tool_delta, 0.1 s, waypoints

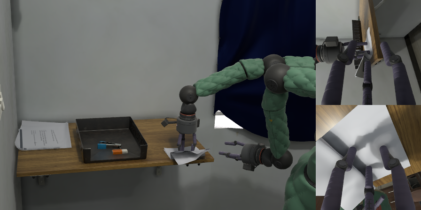R 143 728 1672, 0 100 1, -24 -1 97, 49. L 309 709 1650, -74 18 65, 45 84 29, 49. Camera 1591, 1 30 95, 100 -4 0

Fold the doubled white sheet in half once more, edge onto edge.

R499477506500500499499 L442495472484524530500
